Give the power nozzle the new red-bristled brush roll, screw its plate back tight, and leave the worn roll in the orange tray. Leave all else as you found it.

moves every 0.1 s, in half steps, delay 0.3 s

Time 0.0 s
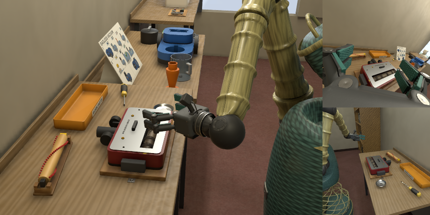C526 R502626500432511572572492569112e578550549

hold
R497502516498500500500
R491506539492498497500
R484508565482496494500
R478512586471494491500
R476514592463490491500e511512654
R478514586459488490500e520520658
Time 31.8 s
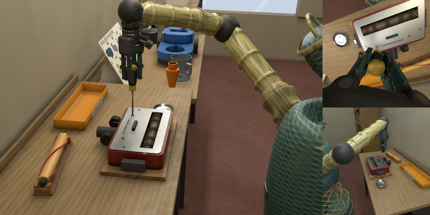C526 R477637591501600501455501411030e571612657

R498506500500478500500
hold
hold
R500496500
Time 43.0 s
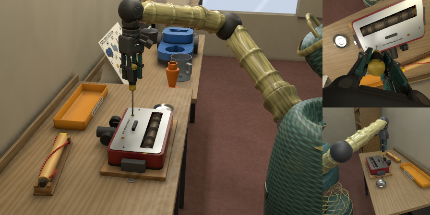C526 R477636591500600500443500418030e573609656

R498508502500470500500
hold
hold
R500498500
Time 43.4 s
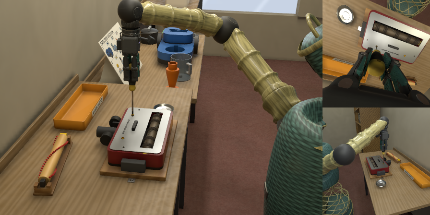C526 R477636591500600500490500400030e571612657

R500490500500506500500
R500488500500542500500
R502490500500582500500
R504496500502600500500
R504498500502602500500e514482497
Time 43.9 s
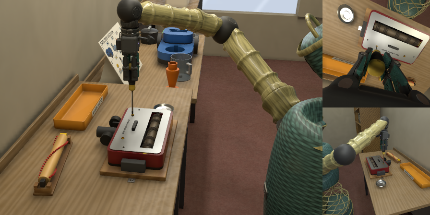C526 R477635591501600500485500401030e571611656

R502500498500604500500
R502500498500604500500
R502498498500602500500
R502496496500602500500
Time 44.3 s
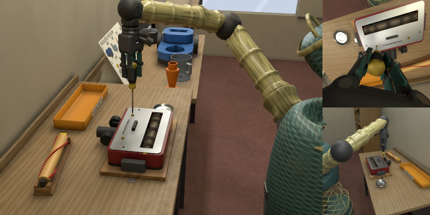C526 R477635591500600500422500437030e574606655

R502498496500604500500
R500500496502606500500
R502498496500608498500
R500498496500610500500
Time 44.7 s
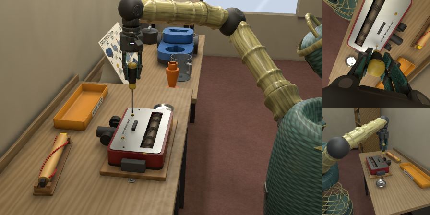C526 R478635591500600500400500510030e578600652

R500498496500608500500
R500498496502608500500
R498498496502608500500e514468477
R498498498500610500500
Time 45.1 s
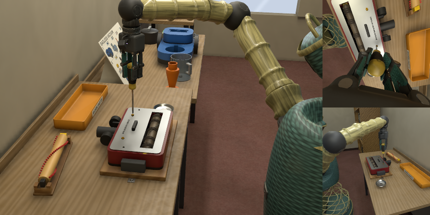C526 R478635590500600500439500580030e581593648

R498500498500608500500
R498498498500610500500
R498498498500612498500
R498498500500614498500
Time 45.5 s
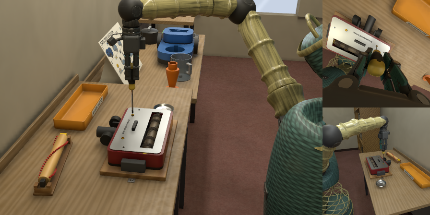C526 R477635590500600500527500596030e584585643

R498498500502614500500
R498500500502614500500
R498502500502610500500
R498508500502574500500e507474470
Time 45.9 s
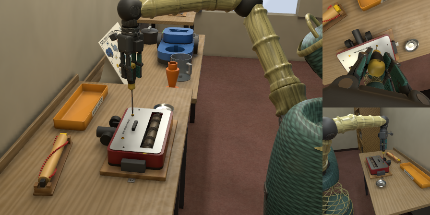C526 R477635590501600499585500553030e588575634

R500512500e498502504
R500510500500484500500e492520525
R500506500498452500500e491530533
R500506498498422500500
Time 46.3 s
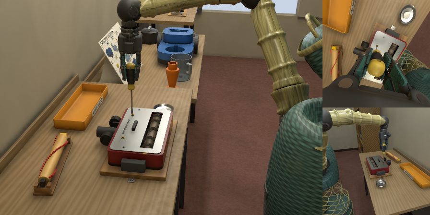C526 R477636590500600501600500490030e590569627

R502506498498400502500
R502506500498392500500
R502504500498392500500
R502504498498390500500
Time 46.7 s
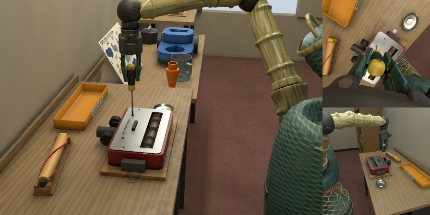C526 R477636589500600501591499541030e587576635

R504504500498390500500
R504504500498390500500
R502504502498390500500
R502504502498390498500
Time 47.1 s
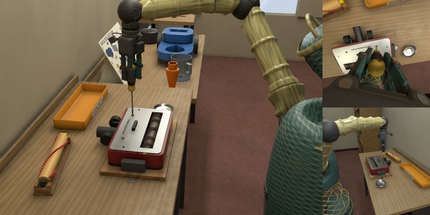C526 R477636589500600501533499594030e584586643

R502504502498390498500
R502504502500390500500
R502504502500390500500
R500504502500390500500
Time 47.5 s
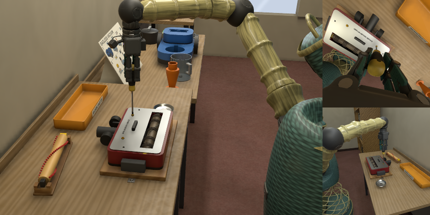C526 R478636590500600500463500593030e580594649

R500504502500390500500
R500504502500390500500
R500504502500390500500
R498504502500392500500
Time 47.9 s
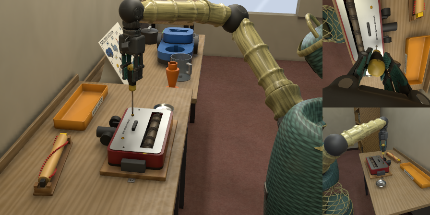C526 R478636590500600500407500537030e577601653

R498504502500394500500
R498504502500394500500
R498504502500394500500
R498504500500396500500
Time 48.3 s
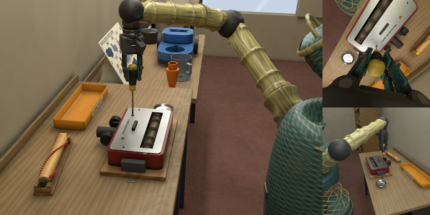C526 R477636591500600500413500450030e574607655

R498504500500396500500
R498504500500418500500
R498504500500460500500
hold
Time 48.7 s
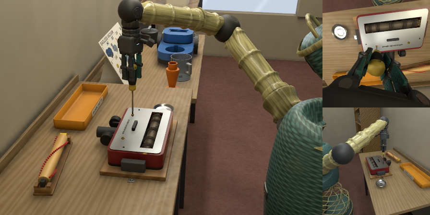C526 R477636591500600500474500403030e571612657

hold
R500496498
R500488498502504500500e507480493
R500488498502530500500e515466489
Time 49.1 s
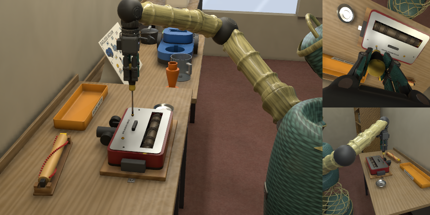C526 R477636591500600499491499400030e570613657

R502492498502560500500e517468491
R502498500500576500500
R502500500500588500500
R502498500500598500500
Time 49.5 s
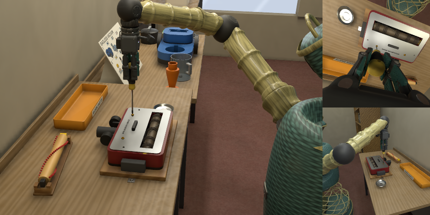C526 R477635591500600500475500403030e572608655

R502496498500602500500
R502498496500602500500
R502500498502604500500
R502498498502606500500
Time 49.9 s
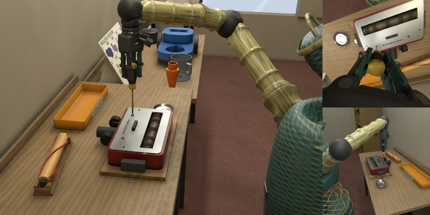C526 R477635591500600500414500449030e576603654

R502496496500608500500
R502498496500610500500
R502500496500606500500
R500498496500596500500e509480487
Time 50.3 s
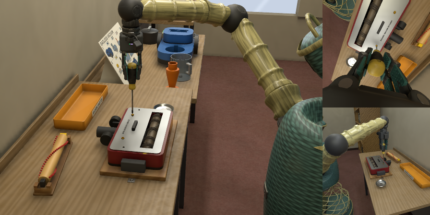C526 R478635591500600500401500515030e579596650

R500498496500590500500
R498500498500594500500e509478485
R498498498500602500500
R500498496500608498500
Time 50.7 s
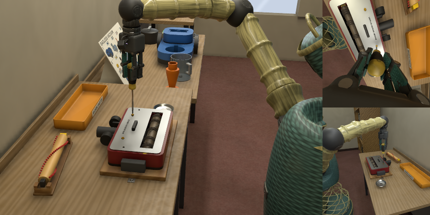C526 R478635590500600500446500584030e582591647

R498498498502610500500
R498498498502610500500
R498498498500612500500
R498498498500612500500
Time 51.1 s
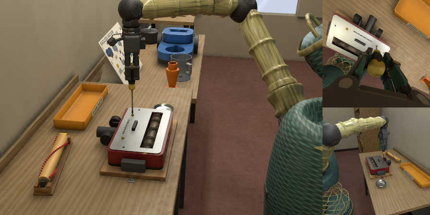C526 R477635590500600500523500597030e585583641

R498498500502612500500
R498500500502614498500
R498502500500614500500
R498506500500584500500e509470461
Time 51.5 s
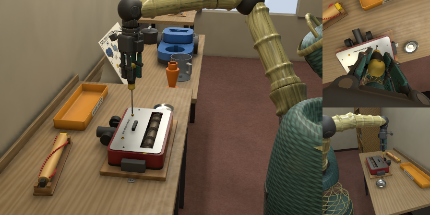C526 R477635590500600500588500548030e589573631

R500510500502538500500e499496494
R500512500500492500500e489526533
R500512502500456500500e486540549
R500512502498426500500e483546553
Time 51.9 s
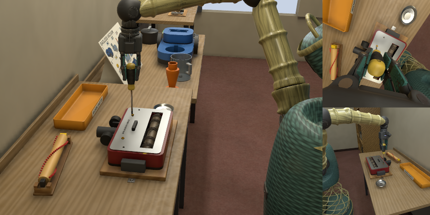C526 R477635590500600500600500490030e591566624

R502512500500402500500e481550555
R502512498500390500500
R502512500498388500500
R502512502498388500500
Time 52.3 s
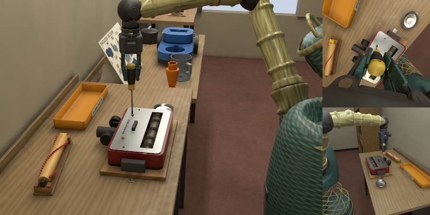C526 R477635590500600500596500528030e588575634

R502512502498388500500
R502512502498386500500
R504508500498386498500
R504508500498386498500
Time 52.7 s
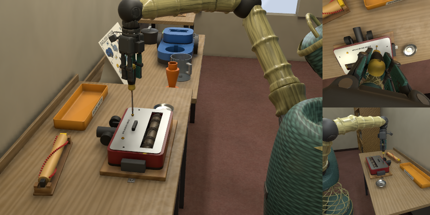C526 R477636590499600501535499594030e585584643

R502508502498386498500
R502508504498386498500
R502508504500390498500
R500508504500392498500
